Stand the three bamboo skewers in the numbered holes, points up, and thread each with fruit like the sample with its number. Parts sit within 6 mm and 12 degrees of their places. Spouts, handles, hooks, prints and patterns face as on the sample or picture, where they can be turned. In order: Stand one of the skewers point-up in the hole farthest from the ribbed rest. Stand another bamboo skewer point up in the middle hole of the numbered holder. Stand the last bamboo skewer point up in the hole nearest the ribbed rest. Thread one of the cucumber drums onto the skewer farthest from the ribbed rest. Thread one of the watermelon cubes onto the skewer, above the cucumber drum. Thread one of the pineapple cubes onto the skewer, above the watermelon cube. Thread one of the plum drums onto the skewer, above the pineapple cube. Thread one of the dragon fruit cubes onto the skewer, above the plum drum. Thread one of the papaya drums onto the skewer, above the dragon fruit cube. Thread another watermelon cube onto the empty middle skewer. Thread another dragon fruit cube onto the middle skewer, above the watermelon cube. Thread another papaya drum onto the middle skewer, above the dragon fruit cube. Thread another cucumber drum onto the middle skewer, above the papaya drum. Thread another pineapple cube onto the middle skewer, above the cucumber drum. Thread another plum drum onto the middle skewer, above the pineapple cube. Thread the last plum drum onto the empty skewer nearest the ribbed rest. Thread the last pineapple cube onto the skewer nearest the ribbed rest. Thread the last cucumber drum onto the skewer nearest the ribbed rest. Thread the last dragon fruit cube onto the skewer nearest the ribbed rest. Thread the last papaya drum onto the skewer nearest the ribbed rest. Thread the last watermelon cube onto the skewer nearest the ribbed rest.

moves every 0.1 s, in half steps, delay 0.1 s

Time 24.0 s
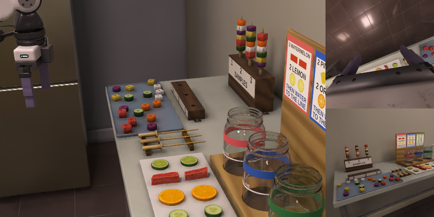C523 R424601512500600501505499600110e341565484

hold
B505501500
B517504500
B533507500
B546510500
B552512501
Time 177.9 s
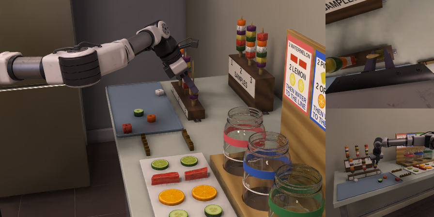C523 R522640616550586509518500402022e447590532

R500508500500500503515
R500504500
hold
hold
hold
hold
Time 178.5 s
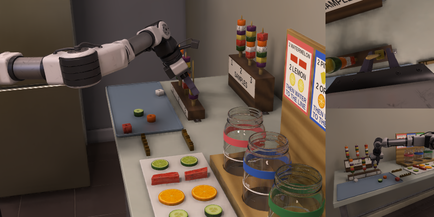C523 R522641616549587509518500402037e447590532

hold
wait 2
R488500498
R473498496500500500507
R447500493
R425502491
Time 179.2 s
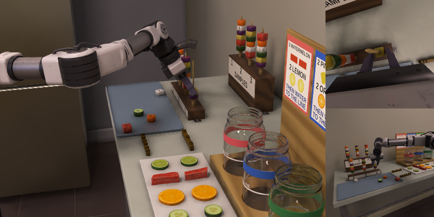C523 R518640615549587509518500402037e445589529

R407510497
R399518504
R396526508
R396528508
R403528509
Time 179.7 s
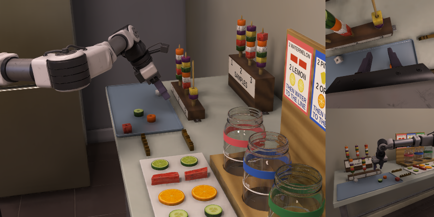C523 R493644615549587509518500402044e440589522

R417526507
R442522505
R465518502
R483510502
hold
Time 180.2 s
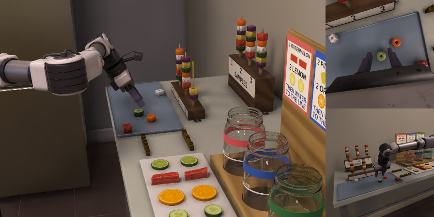C523 R477650617549587509518500402044e440591521

hold
hold
R500512500
R498524499
R498534499
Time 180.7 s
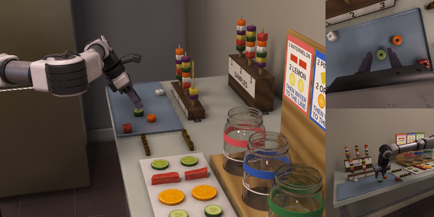C523 R476652617549587509518500402044e440592521

R500536500498500499482
R500526500
R500512500
hold
hold
